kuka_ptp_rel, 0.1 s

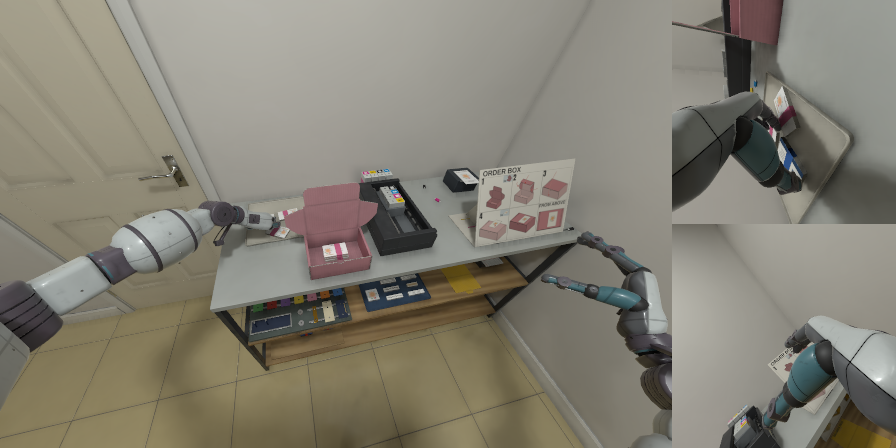R joints -15 18 45 122 100 -26 7, 460 -549 273, 84 53 -12, 54 -76 37, 119, tips 21 -14 152, 30 130 154, 6 130 154. L joints 63 50 -66 81 82 -30 -87, 831 303 30, 70 15 -70, -7 99 14, 63, tips 21 -1 154, 21 -115 155, 8 -54 93. Torso joints 539. Base. Head 0 45. Camera 148 0 699, 71 0 -70, 0 -100 0

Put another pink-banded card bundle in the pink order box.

L: PTP_REL {A1 -0.45, A2 0.78, A3 0.25, A4 0.53, A5 0.57, A6 0.12, A7 -0.57}
L: GRIP(63.4)
